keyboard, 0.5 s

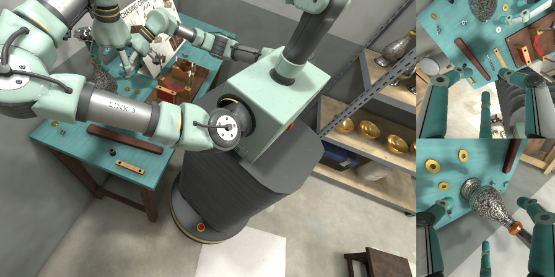R -252 580 686, -60 63 -50, -48 -78 -41, 124, tips 0 -70 147, 61 35 147, -61 35 147. L -191 433 505, 0 100 0, 32 0 95, 55, tips 0 36 147, 30 -17 147, -31 -18 147. Base. Camera 1522, 15 83 54, 98 -18 0

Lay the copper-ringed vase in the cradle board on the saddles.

R> a34 f38 s29 L> x1
